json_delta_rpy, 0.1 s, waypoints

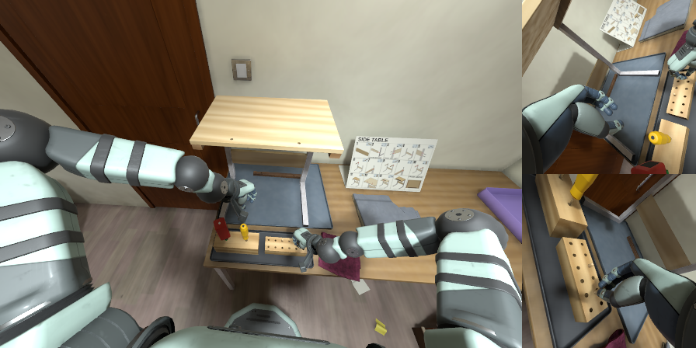R 409 -118 105, 1 -1 -100, 85 52 0, 0, tips 13 34 104, 20 45 105, 6 47 105, -8 36 47. L 441 83 334, 0 0 -100, -88 48 0, 18, tips 12 -24 105, 20 -55 105, 5 -54 105, -8 -34 56. Base. Head 6 48. Camera 133 7 823, 67 7 -74, 10 -100 0

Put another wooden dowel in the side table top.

{"right": {"position": {"x": 4.8, "y": 9.2, "z": 28.0}, "thumb": {"thumb_x": -0.2, "thumb_y": 5.1, "thumb_z": -1.8}, "index": {"index_x": -1.2, "index_y": -2.1, "index_z": -0.8}, "middle": {"middle_x": -0.5, "middle_y": -2.3, "middle_z": -1.7}, "ring": {"ring_x": 0.0, "ring_y": -1.4, "ring_z": 1.1}}, "left": {"rotation": {"roll": 0.0, "pitch": 0.1, "yaw": 0.2}, "grip": 0.22, "thumb": {"thumb_x": 0.2, "thumb_y": 0.2, "thumb_z": -0.4}, "index": {"index_x": 0.0, "index_y": -0.3, "index_z": 0.0}, "ring": {"ring_x": 0.0, "ring_y": -0.2, "ring_z": -1.2}}, "base": {"forward": 0.6, "left": -0.1, "turn_left": 0.0}}
